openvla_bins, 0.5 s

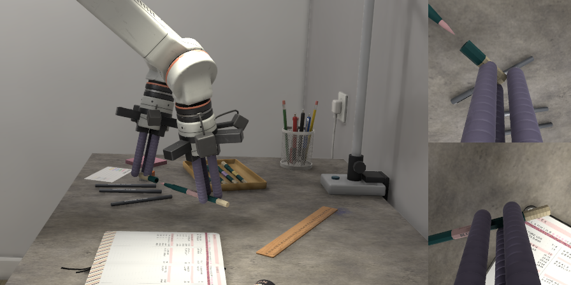R -9 95 1128, 15 91 39, 96 -5 -26, 17. L -147 63 1254, -21 98 2, -93 -19 -31, 14. Camera 409, 3 -98 -21

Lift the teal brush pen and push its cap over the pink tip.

122 125 133 128 130 129 30 134 130 122 130 126 128 21
